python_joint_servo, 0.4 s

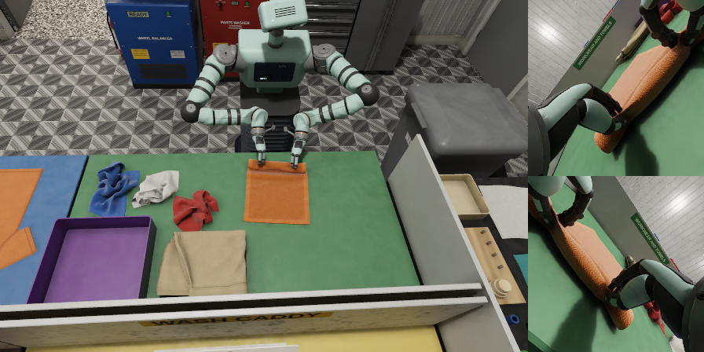R joints 76 47 -79 127 47 -115 132, 511 -77 831, 39 -5 -92, 92 5 39, 4, tips 14 31 104, 18 48 105, 4 49 104. L joints 100 52 -105 124 35 -83 132, 533 72 829, 38 -4 -92, -89 26 -38, 6, tips 13 -33 103, 18 -50 105, 3 -52 104. Torso joints 163. Base. Camera 1381 -171 1953, -58 8 -81, 6 100 5
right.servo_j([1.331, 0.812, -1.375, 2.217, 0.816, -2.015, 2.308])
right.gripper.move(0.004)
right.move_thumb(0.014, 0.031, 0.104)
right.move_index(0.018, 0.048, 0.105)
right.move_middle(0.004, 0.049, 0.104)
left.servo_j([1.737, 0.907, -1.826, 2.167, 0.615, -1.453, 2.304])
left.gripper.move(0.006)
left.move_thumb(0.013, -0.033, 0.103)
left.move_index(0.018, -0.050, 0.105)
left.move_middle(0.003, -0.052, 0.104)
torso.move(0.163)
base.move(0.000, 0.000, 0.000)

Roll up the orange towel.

right.servo_j([1.419, 0.862, -1.282, 2.123, 1.113, -1.826, 2.136])
right.gripper.move(0.001)
right.move_thumb(0.013, 0.033, 0.104)
right.move_index(0.018, 0.045, 0.104)
right.move_middle(0.004, 0.048, 0.104)
left.servo_j([1.891, 0.921, -1.844, 2.051, 0.934, -1.159, 2.043])
left.gripper.move(0.000)
left.move_thumb(0.013, -0.039, 0.101)
left.move_index(0.017, -0.046, 0.103)
left.move_middle(0.003, -0.051, 0.104)
torso.move(0.161)
